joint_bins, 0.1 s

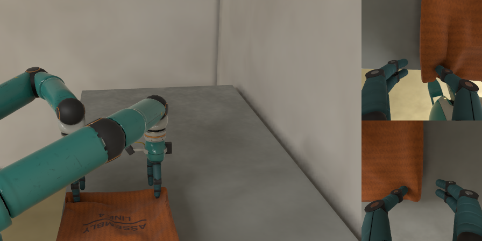R joints 131 14 -102 44 119 -83 -21, 580 83 89, -2 -5 -100, 27 96 -5, 57, tips 0 -38 145, 12 36 146, -12 36 147. L joints 105 72 -67 134 -82 86 -19, 368 143 90, -1 -6 -100, -26 -96 6, 56, tips 0 37 145, 12 -36 147, -12 -36 146. Torso joints 389. Base. Camera 174 -995 763, 38 85 -38, 91 -41 1

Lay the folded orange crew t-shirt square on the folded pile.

130 128 130 127 128 125 127 167 128 121 128 128 134 128 128 135 128 132 126 129 126 132 133 129 166 128 135 128 128 121 128 128 121 128 128 128 128 128
